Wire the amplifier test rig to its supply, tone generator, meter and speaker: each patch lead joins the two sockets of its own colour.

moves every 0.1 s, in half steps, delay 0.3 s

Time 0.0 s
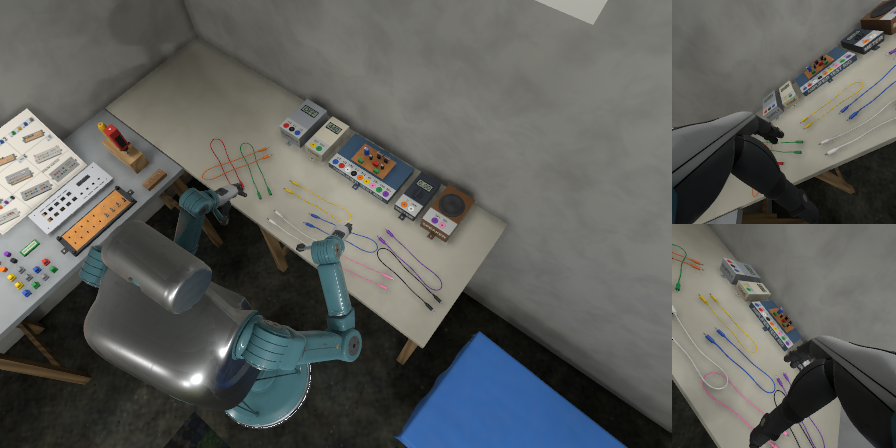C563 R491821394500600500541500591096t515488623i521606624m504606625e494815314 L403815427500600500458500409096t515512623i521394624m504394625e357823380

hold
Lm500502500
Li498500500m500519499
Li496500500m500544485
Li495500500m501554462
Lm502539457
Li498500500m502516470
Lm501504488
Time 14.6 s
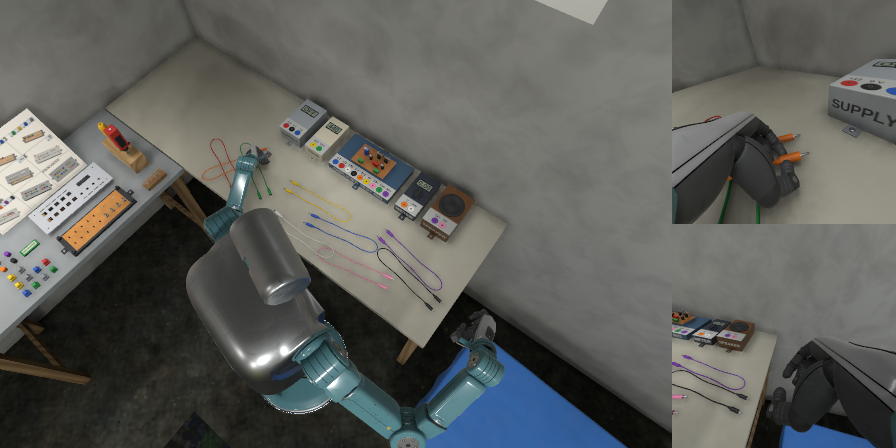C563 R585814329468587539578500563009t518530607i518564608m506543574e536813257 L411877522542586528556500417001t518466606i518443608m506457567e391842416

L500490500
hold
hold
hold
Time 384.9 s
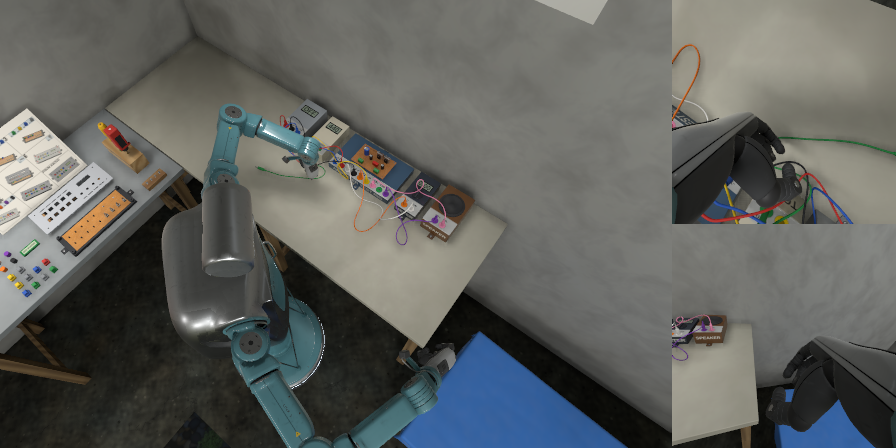C563 R558814311486587548596500529009t518530607i518564608m506544574e480777242 L450862501458563565467422554009t518470606i518435608m506457575e401784495

L420510514448526535500e504494502
L430506511447524525500e501494502
L437502507446520518500e501496502
L444498506450516512500e497496500
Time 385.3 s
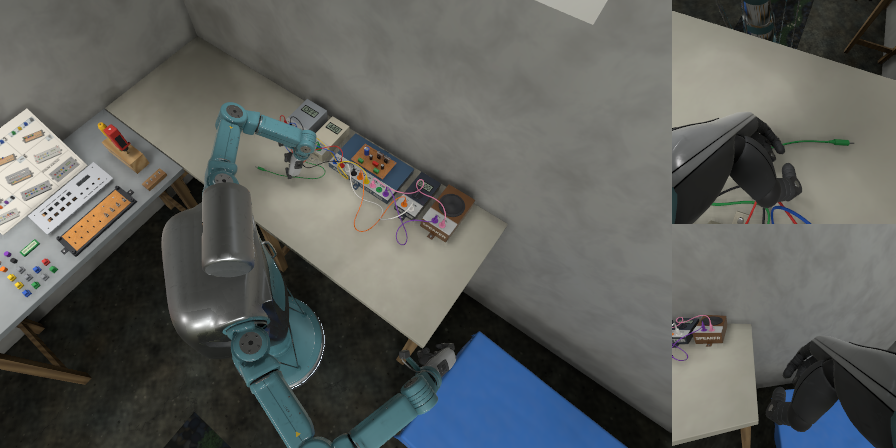C563 R558814310486587548596500529009t518530607i518564608m506544574e480776242 L433865505451566557502435576009t518470606i518435608m506457575e401783495

L454496505454512505500e501498502
L463496503457508500500e497496500
L472496501465506496500e501494502
L479496500472504495500
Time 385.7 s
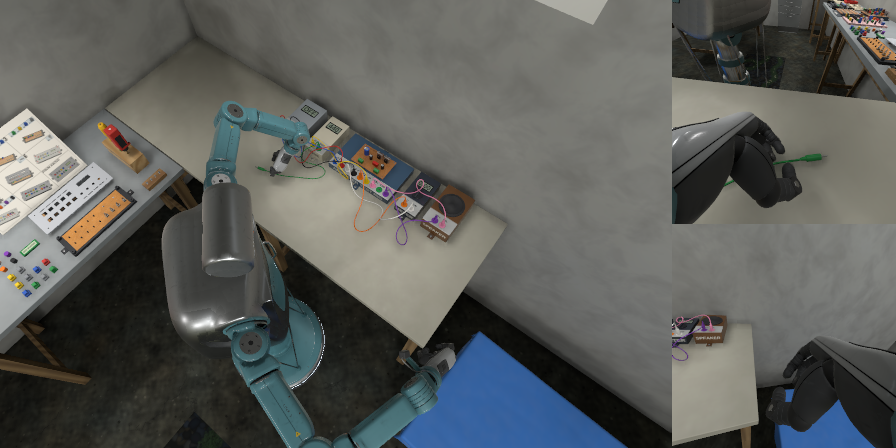C563 R558814310486587548596500529009t518530607i518564608m506544574e480777242 L418866506448578535523474594009t518470606i518435608m506457575e400781495

L487498501480504496500
L490498501487502498500
hold
L498500501499500498500
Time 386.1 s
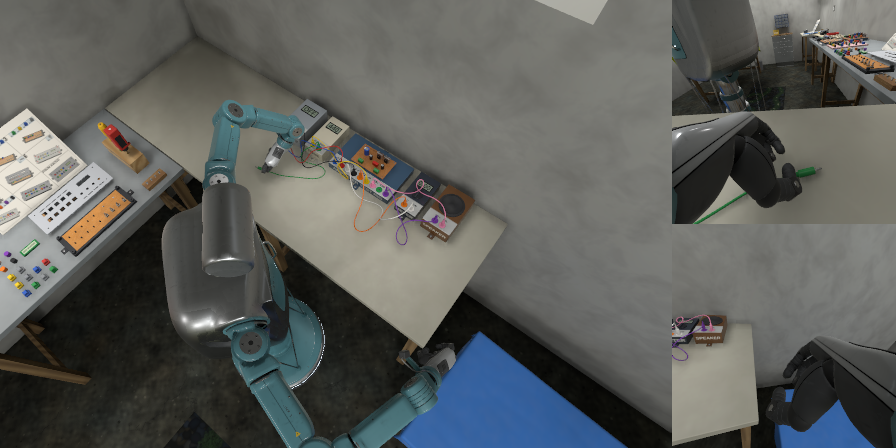C563 R558814310486587548596500529009t518530607i518564608m506544574e480777242 L413866505451585517527496596009t518470606i518435608m506457575e400781495

hold
hold
L499504498
L488524505
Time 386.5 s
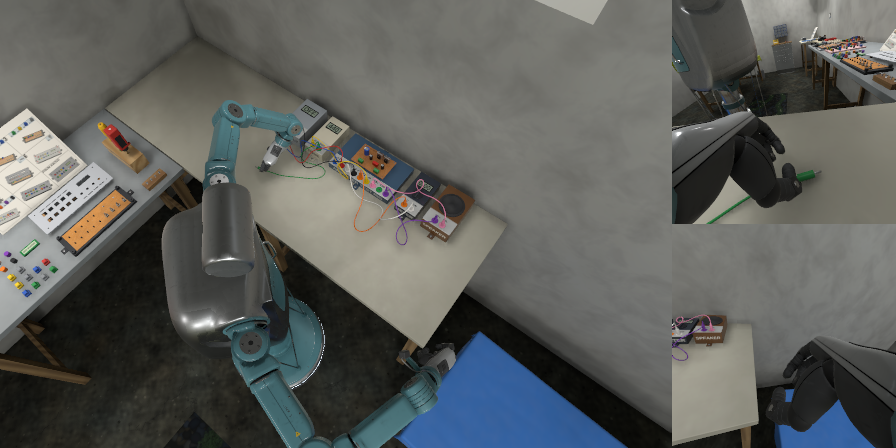C563 R558814310486587548596500529009t518530607i518564608m506544574e480777242 L412866505452587514527500596009t518470606i518435608m506457575e400781495

L479546510498498501500
L478556511
L485556508
L494546502
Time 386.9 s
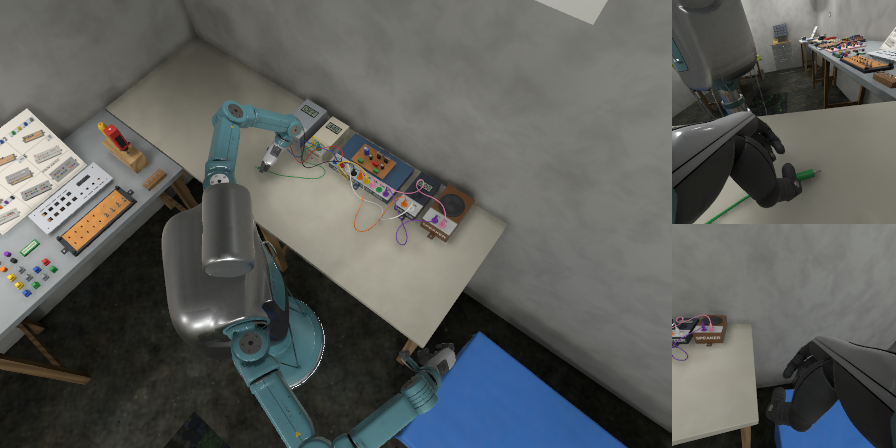C563 R558814310486587548596500529009t518530607i518564608m506544574e480777242 L411868506452587514527500596009t518470606i518435608m506457575e400781495

L498534501
L500518500
L500506500
L500506500
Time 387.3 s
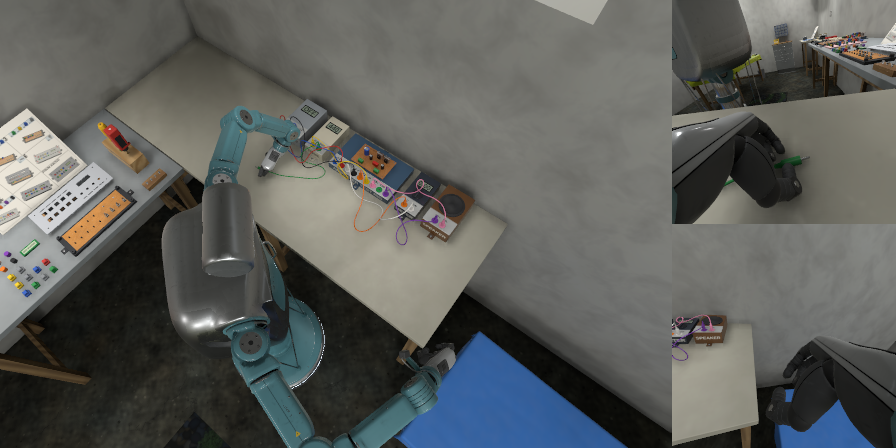C563 R558814310486587548596500529009t518530607i518564608m506544574e480777242 L408879507451586512526501596009t518470606i518435608m506457575e406787494

Lt499500501
hold
Lt499498501i500502501
Lt499496501i500504501
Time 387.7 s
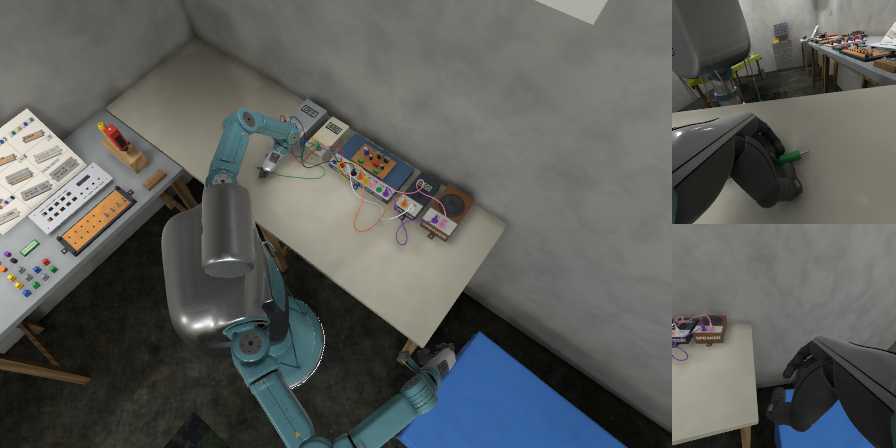C563 R558814310486587548596500529009t518530607i518564608m506544574e480777242 L408880507451587513526501596009t518470606i518436607m506457575e407788494

hold
Lt499496500i500505500
Li500505500
Li501505500
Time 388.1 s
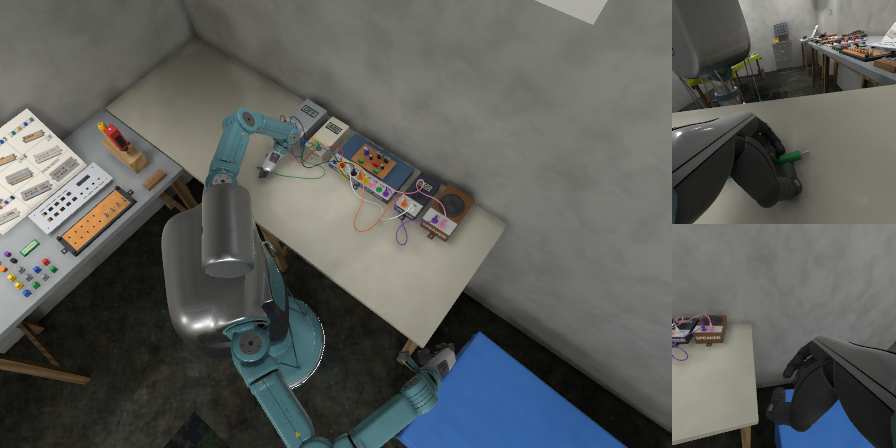C563 R558814310486587548596500529009t518530607i518564608m506544574e480777242 L408880507452587513526501596007t518469606i518437608m506457575e407788494

Lt499498500i501504500
Lt499501500i500501500m500499499
Lt499498499i500503499m501500497
Lm501500497
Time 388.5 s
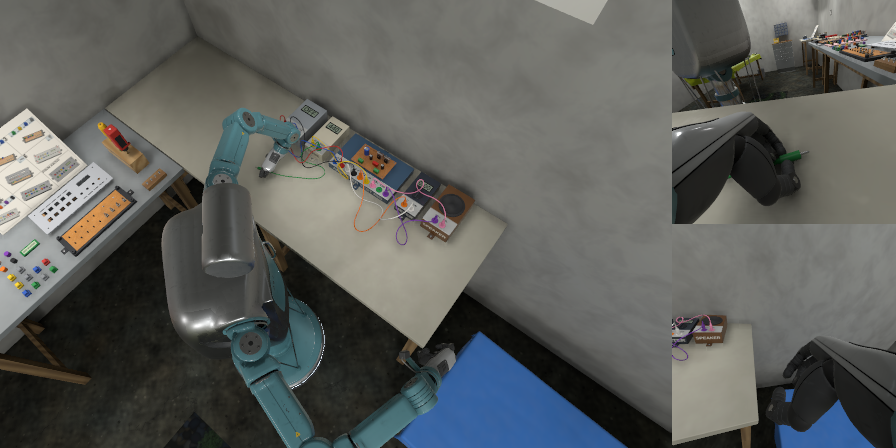C563 R558814310486587548596500529009t518530607i518564608m506544574e480777242 L408880507452587513526501596002t519466606i518441607m506457575e407788494

Lm500500497
L501502502t499497499i500503499m500500497
L501498502
L500492500m500500497
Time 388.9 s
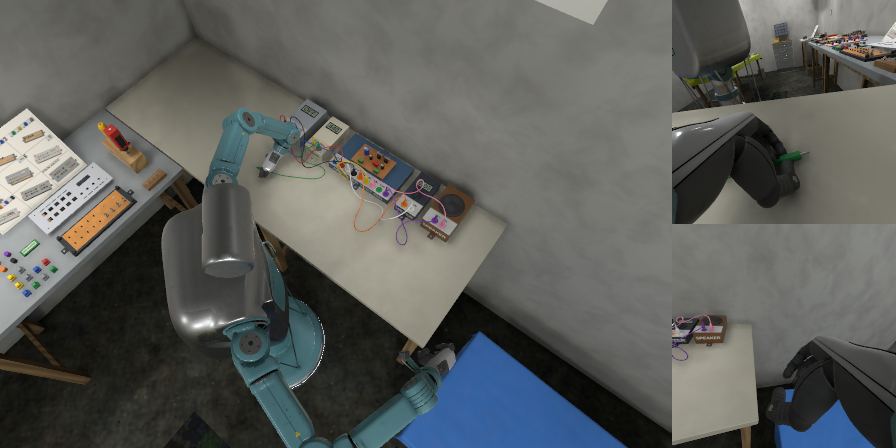C563 R558814310486587548596500529009t518530607i518564608m506544574e480777242 L408880507452587513526501596001t519466606i519443607m507457572e407788494

L500486500m500500497
L500480500t500499500i500502500
L500474500m500499499
L500468500m500499500
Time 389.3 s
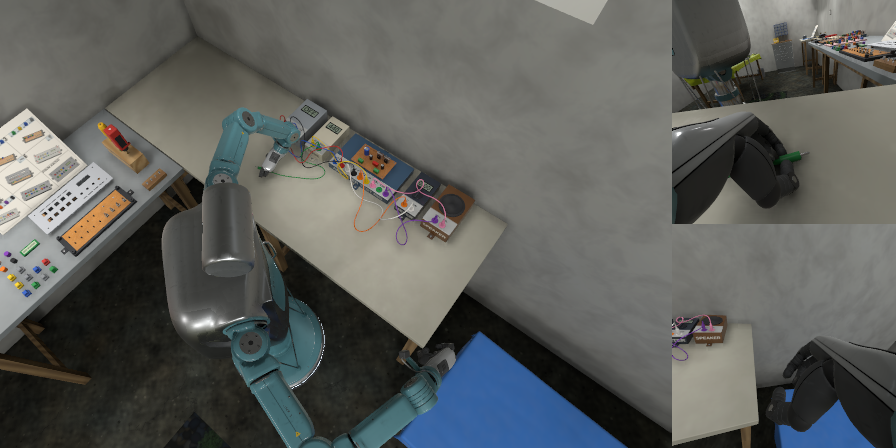C563 R558814311486587548596500529009t518530607i518564608m506544574e480777242 L408880507452587513526501596001t518466606i519443607m507457569e407788494

L500466500m500500501
L500478500t500497499
hold
hold
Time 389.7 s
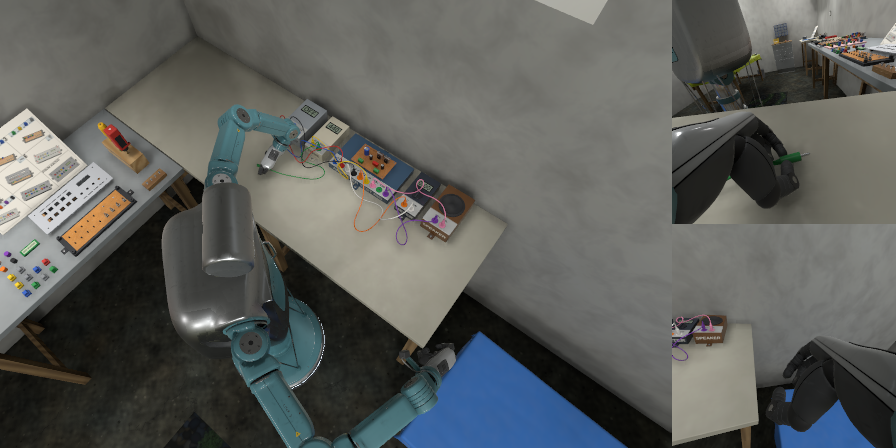C563 R558814310486587548596500529009t518530607i518564608m506544574e480777242 L408875507452587513526500596002t518466606i518443608m507456567e403785494

hold
L514476495506494498500t501496498i501505498
L532452491510488494500t501493497i501507496m500499499
L559446483515480487500t501492496m500499498
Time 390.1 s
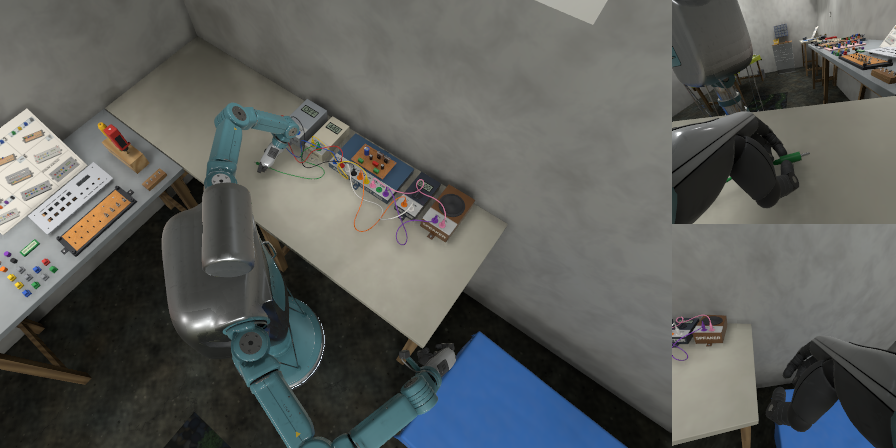C563 R558814310486587548596500529009t518530607i518564608m506544574e480777242 L408872507452587513526501596001t518466606i518443608m507456567e402783495

L582458476521474482500m500500497
L594468471524470479500i501507497m500500497
L594476468526466478500m500499498
L589480465527464476500t501491496i502508496
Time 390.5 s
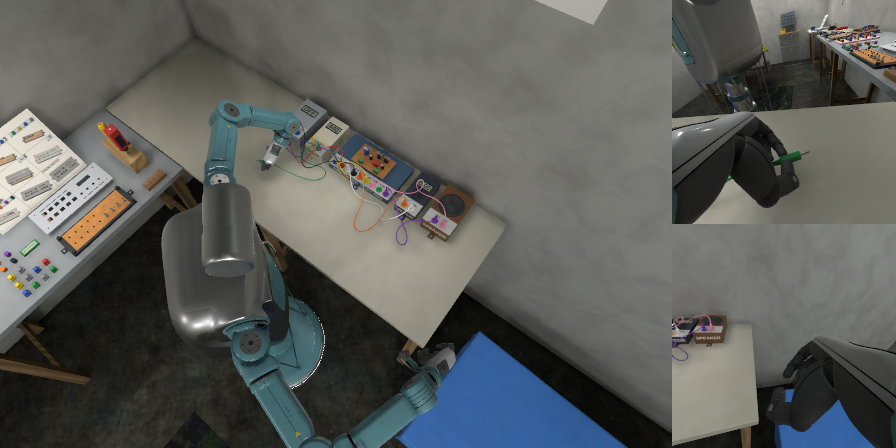C563 R558814310486587548596500529009t518530607i518564608m506544574e480777242 L415864505455588515518493598000t518465606i519444607m507456566e396780495

L586482462529464475500t501489495i502510495
L582482460527464473500t501488493i502511493m500500499
L578484456529462472500t501492496i501508496
L574486454530462474500t501491495i501508495
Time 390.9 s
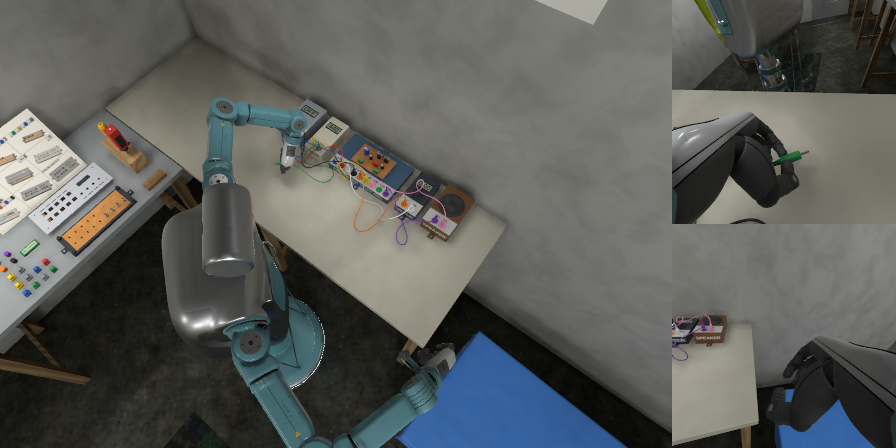C563 R558814310486587548596500529009t518530607i518564608m506544574e480777242 L437858498466591524489471595001t518465606i519444608m507455563e393777495

L573488452530462474500t501489494i500510494
L571488451530462474500t501490495i501509495
L569488451530460474500t501492496i502507496
L569488451530460471500t501493496
